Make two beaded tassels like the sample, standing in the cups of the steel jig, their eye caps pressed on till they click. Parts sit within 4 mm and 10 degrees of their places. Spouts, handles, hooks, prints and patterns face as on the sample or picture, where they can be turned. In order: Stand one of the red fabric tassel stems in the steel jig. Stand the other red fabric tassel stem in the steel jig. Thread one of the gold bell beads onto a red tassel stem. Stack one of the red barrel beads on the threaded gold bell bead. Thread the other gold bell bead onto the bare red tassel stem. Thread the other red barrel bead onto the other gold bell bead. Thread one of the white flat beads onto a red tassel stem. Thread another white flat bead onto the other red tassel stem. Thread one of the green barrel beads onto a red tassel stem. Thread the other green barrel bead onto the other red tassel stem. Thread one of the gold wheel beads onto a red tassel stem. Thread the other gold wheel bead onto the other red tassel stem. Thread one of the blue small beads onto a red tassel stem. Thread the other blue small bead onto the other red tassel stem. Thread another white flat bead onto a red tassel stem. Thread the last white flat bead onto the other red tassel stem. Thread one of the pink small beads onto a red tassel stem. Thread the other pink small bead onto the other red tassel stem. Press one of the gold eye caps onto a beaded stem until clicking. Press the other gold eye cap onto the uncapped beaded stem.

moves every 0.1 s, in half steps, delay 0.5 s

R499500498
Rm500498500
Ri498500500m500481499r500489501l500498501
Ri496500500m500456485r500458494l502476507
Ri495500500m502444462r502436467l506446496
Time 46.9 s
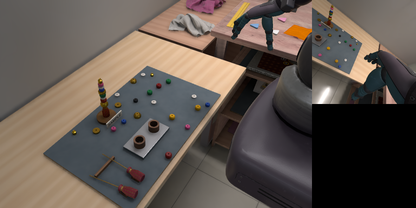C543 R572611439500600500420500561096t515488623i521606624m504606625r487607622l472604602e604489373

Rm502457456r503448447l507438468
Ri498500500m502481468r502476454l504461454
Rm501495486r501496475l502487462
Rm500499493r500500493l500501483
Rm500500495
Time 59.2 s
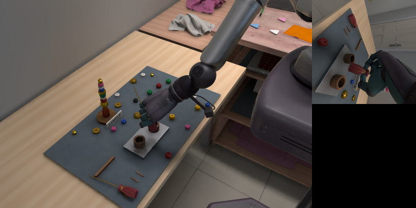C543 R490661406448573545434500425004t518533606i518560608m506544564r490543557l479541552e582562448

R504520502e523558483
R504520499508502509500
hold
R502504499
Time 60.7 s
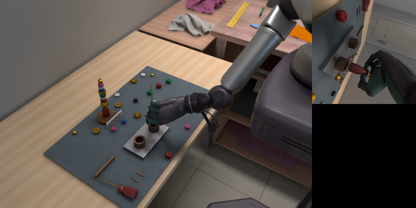C543 R493663412434541563431500428004t518533606i518560607m506544564r490543557l479541552e599583444

R502514499
R500512497
hold
R502502499
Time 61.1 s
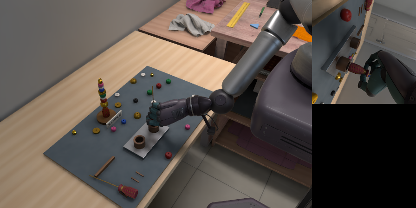C543 R493664413432537564431498428004t518533606i518560607m506544564r490543557l479541552e600587442

hold
hold
R502510499
R502520499
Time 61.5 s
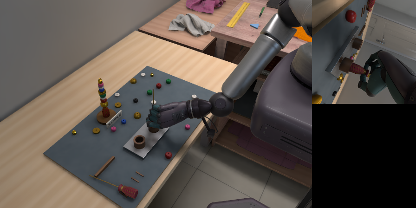C543 R493666413432537564431498428004t518533606i518560607m506544564r490543557l479541552e600588442

R500524497e499520493
R502522499t499502499i500497499
R502516499t500501500i500499500
R502510499t500499500i500501500
Rt500496501i500503500
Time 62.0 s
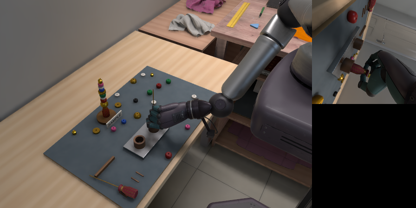C543 R493667413432537564431498428004t518533606i518560607m506544564r490543557l479541552e600588442

Rt500494500i500505499
Rt500491501i499510500m500499505r500499502l500499502
Rt500494501i499507500m500500506r500498507l500498505
Rt499497499m500500506r500498506
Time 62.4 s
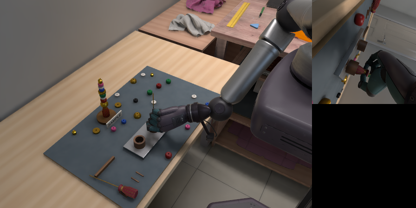C543 R493671413432537564431498428005t517533606i518560608m506544564r490543557l479541552e599591441

Rm500500506r500499503
R503498497499500498500r500500502l501500502
R506496492495498494500r500500502
R513496481488496486500l500500502
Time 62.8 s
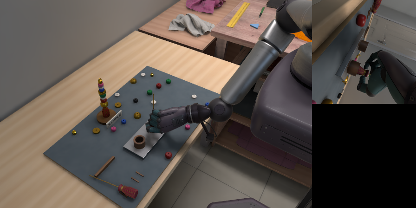C543 R493671413432537564431498428016t518525607i518568608m506544566r490542558l478541553e599591441

R515494468480492477500m500500501r500500502l500500502
R515492456475492471500t500501500i500499499r500500502
R511492446471490467500t500504500i500496499m500500499r499500500l501500500
R503494436469490464500t500501500i500499500m500500501r500500501l501500500
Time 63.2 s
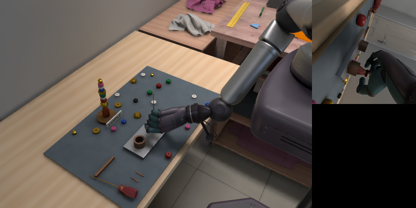C543 R493671412432537563431498428018t517524606i517570608m506544573r490540563l479539557e599591441

R494494431469490464500t501504499i501496499m500500498r500500499l500500499e415436521
R484496429470490462500t501500500i500499500m500500501r500500501l500500501e397436515
R477498425470490462500t500503499i500496499m500500499r500500499l500500499e376434506
R470500423470490462500t500500501i500500501m500500501r500500501l500500501e363432497
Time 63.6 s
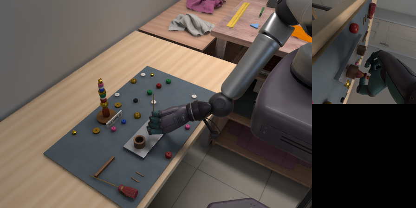C543 R496671407436552556434499425017t517524606i517569607m506544574r490540566l479539559e595583444

R465500419472490461500t500504499i501496499m500500499r500500499l500500499e354432484
R460500421472490461500t500500501i500499500m500500501r500500501l500500501
R456500419473490460500i499501501
R455502420472490458500i499502501
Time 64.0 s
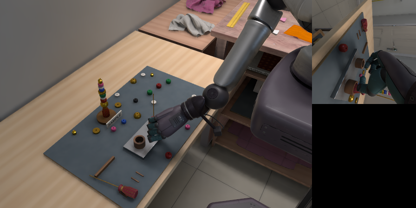C543 R495671397444571543437499422013t517527605i518566607m506543573r490540565l479539559e585575447

R453504421473490460500
R453504424473490460500
R453506427473490460500
R454506431475490458500
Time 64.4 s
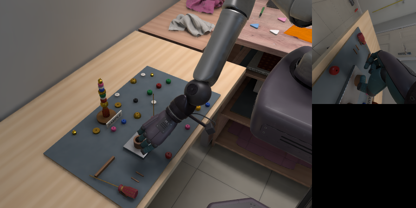C543 R489673382462589525443499418009t517529606i518564607m506543573r490540565l478539559e555562443

R458508436475490458500
R462508443478490459500
R465508451478490459500
R473510460479490457500e432526424
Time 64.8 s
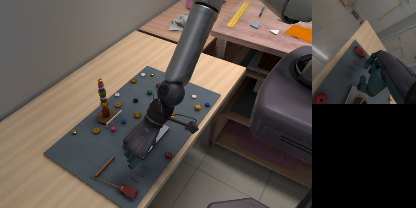C543 R483674369484598509447500415011t517528606i517565608m506543574r490540566l478539560e534554432

R480512470479490457500e445538434
R487510479481492463500e457540444
R494508490485494471500
R499502496490496482500
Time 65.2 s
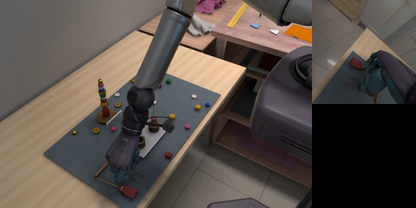C543 R477676359505600497452500412011t517528606i517565608m506543574r490540566l478539560e523553422

R502500499495498491500
hold
hold
hold
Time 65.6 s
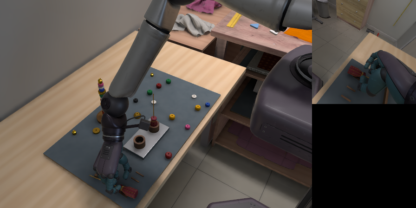C543 R473678352531594485457500410011t517528606i517565608m506543574r490540566l478539560e512560409

R501514502
R500528503
R500536503
R501534502500502500500
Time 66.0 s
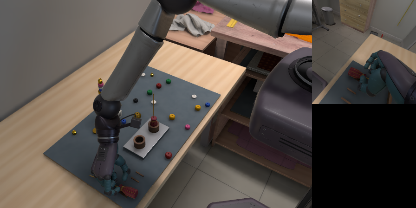C543 R473678352537591483458500409011t517528606i517565608m506543574r490540566l478539560e511561408

R503524500
hold
hold
Rt500505500i500495500
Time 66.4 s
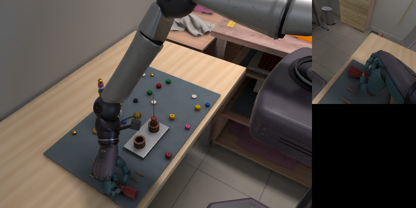C543 R473681352537591483458500409011t517528606i517565608m506543574r490540566l478539560e511563408

R501498502
hold
Ri500495500
Rt500498499i500499499
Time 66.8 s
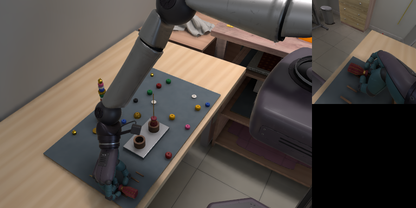C543 R473685352537591483457500410011t517528606i517565608m506543574r490540566l478539560e511568407

Rt501500498i501497498m500500498r500500498l501500498
Rt501503498i501496497m500500497r500500497
Rm500500497l501501497
Rt500505499i500496499m500500497r500500497l501500497
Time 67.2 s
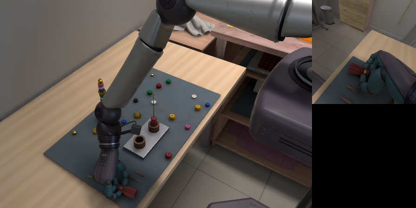C543 R473685352537591483457500410005t517532607i518561608m506543574r490540566l478539560e511568407

Rt500503499m500500497r500500497
Rm500500497l500500498
Rm500500497r500500497l500500498
Rm500500497l500500498
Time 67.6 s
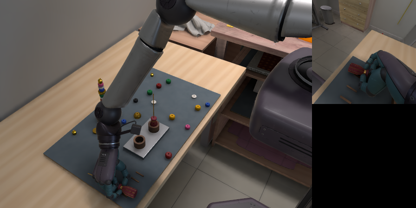C543 R473685352537591483457500410005t518532606i518560607m506543572r490540564l479539558e511568407

hold
Rm500500497r500501498l500501498e507508508
Re514514517
R503494500
R504486502501500502500m500501499r499501499l500501499
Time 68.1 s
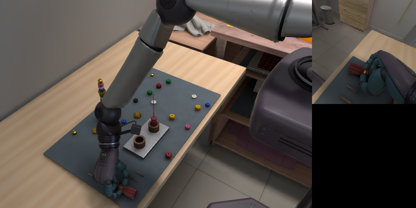C543 R473685352537591483457500410004t518532606i518560608m506543567r490540560l479539554e511568407

R504476502504500507500e511478519
R504468505509500519500
R505464509514500528500
R507462518517500538500
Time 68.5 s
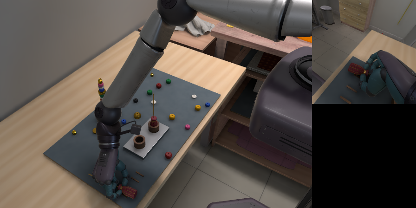C543 R473685352537591483457500410004t518532606i518560608m506543564r490541558l479540552e512569409

R512462526520500541500
R514460535521500545500
R515460542521498545500
R518460548521498545500
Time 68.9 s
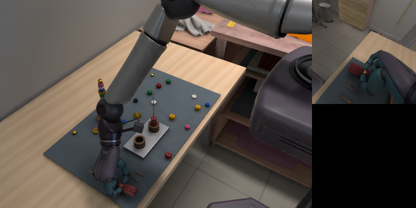C543 R473681353529595486457500410005t518532606i518560608m506544564r490542557l478541552e515563413

R520462554522500544500
R521462558522500544500
R521464561521500545500
R521466564521500545500
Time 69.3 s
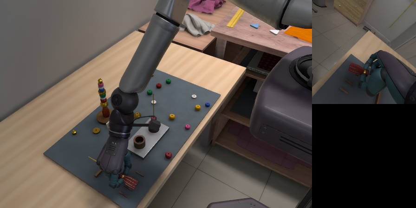C543 R474675359505600498457500410005t518532606i518560608m506544564r490542557l478541552e522554421

R522470565521500545500
R524472564521500545500
R522474563521500545500
R521476561522500544500
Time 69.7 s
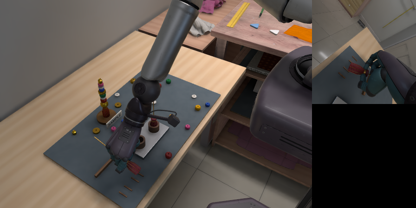C543 R475669368479597510458500409005t518532606i518560608m506544564r490542557l478541552e533549431

R520480557522500544500
R518484551522500544500e628578532
R517490544521500545500e635598521
R514494538522500547500
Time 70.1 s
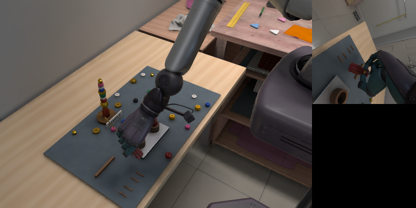C543 R478664380455587521458500409005t518532606i518560608m506544564r490542557l478541552e550553441

R512498529521500545500
R510502521521500543500
R506510513517500535500
R504518505512500524500
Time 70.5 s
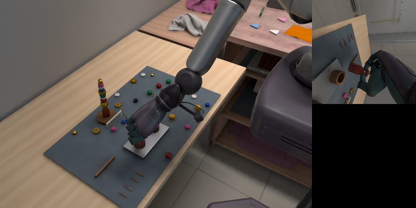C543 R480660389435570530458500409005t518533606i518560608m506544564r490542557l478541552e570564447

R501520502506500513500e534554478
R502516499
hold
hold
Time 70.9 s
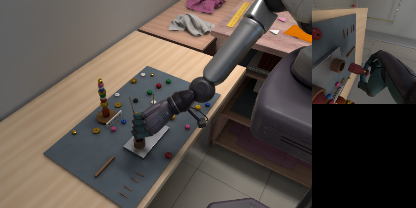C543 R481660394420548537458500409005t518533606i518560608m506544564r490542557l478541552e589582445

hold
Rt499503498r500501499
hold
Re487488506
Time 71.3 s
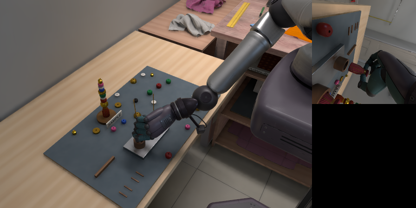C543 R481662394418542538458500409005t518533606i518560608m506544564r490542557l478541552e594589443

Re469472513
Re453462516
R502500499501500502500e461470513
R503500500502500506500e480490504
R504504499504500507500
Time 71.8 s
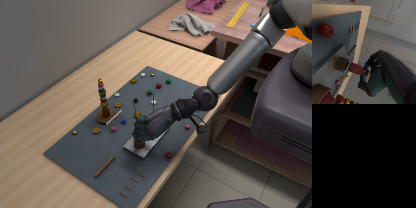C543 R481663394418542538458500409004t517533606i518560607m506544564r490542557l478541552e593589443

R504506499505500509500
R503510500504500507500
R503510500
R503514500
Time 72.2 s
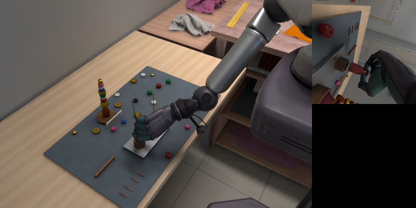C543 R481663394418542538458500409004t517533606i518560608m506544564r490542556l478541552e587584445

R502516499
R502514499
hold
R502506499t502503498i501495498
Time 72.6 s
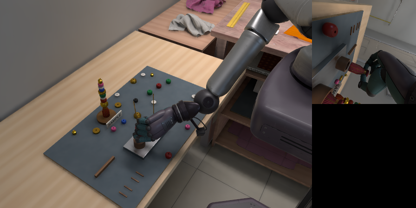C543 R481664394416538539458500409004t517533606i518560608m506544564r490542556l478541552e588586444

Rt502504498i501494498
Rt502505497i501493497m500501499
Rt503506497l500501499
R503500497t503508496i502491496r500501499
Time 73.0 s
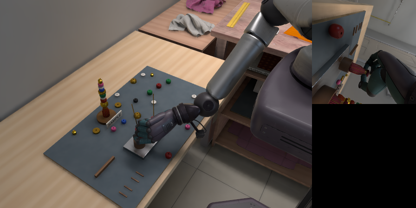C543 R481666394416537539458500409004t516533606i518560608m506544564r490542556l478541552e587587444

R503488497
R503478497t503509496i502490496
R502478499
Rt501506497i500494498
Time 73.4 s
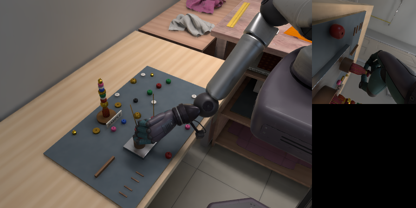C543 R481666394416537539458500409004t515533606i518560608m506545563r490542556l478541551e587588444

Rt501504498i500497499
hold
Ri501496498m500500501r500500501l501499501
hold
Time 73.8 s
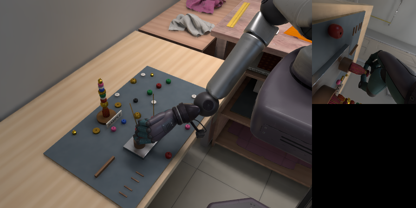C543 R481665394416537539458500409004t517533606i519559608m506545563r490543556l478542551e587587444

hold
hold
hold
hold
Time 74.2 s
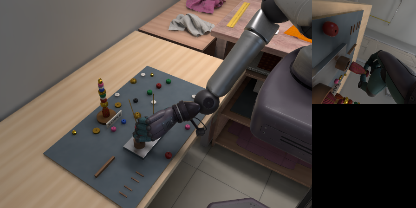C543 R481663394416537539458500409004t518533606i518559608m506545563r490543556l478542551e587585444

hold
R502500496e468480506
Re435458511
Re407440512
Re400436507
Re394434499
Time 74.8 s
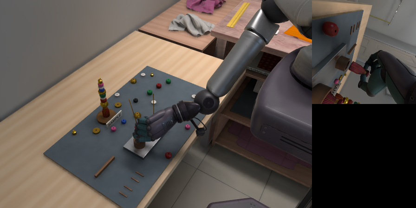C543 R481663394416537539458500409004t518533606i518559608m506545564r490543557l478541551e587585444

Re392438491
Re389442482
R500498500503506503500e404462477
R500498500504514507500e436492481
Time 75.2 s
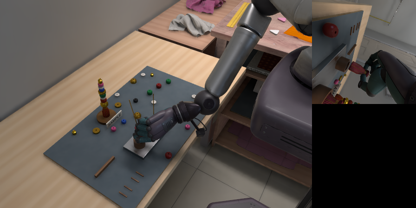C543 R481663394416537539458500409004t518533606i518559608m506545564r490543557l478541551e575577446

R502500499505520509500
R503500497506524510500
R503502497508524512500
R503502497509524511500
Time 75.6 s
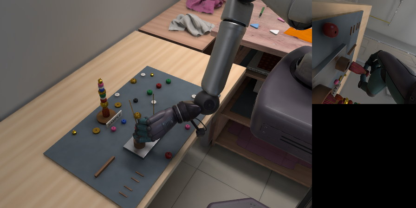C543 R481663394416537539458500409004t518533606i518559608m506545564r490543557l478541551e558568444

R502502499509524511500
R503502497509526511500
R503502497509526511500
R503504497509524511500
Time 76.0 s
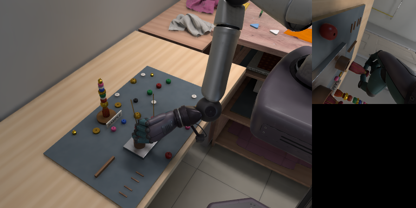C543 R481663394419531550447500415004t518533606i518559608m506545564r490543557l478541551e554573442

R502504499508520509500
R502506499
R502510499
R502516499
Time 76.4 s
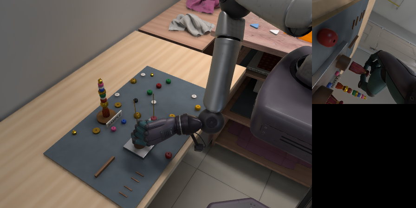C543 R482663394426523563435500424004t518533606i518559608m506545564r490543557l478541551e556582440

R502514499
R502510499
hold
hold
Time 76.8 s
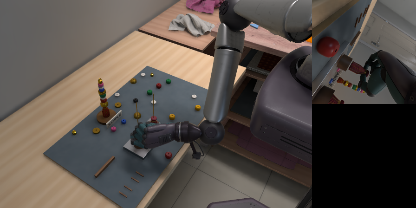C543 R482664395431518570429500429004t518533606i518559608m506545564r490543557l478541551e556589438

hold
R503510500
R503520500e488508492
R502524499e478510487
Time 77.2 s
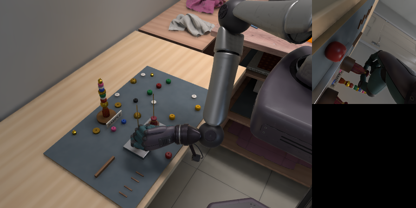C543 R482666395431518570429500430004t518533606i518559608m506545564r490543557l478541551e556590437

R500522500t500503499i500496498e473504487
R502514499t500501499i500499499
R503508500t500499500i500501500
R502504499t500497500i500503500
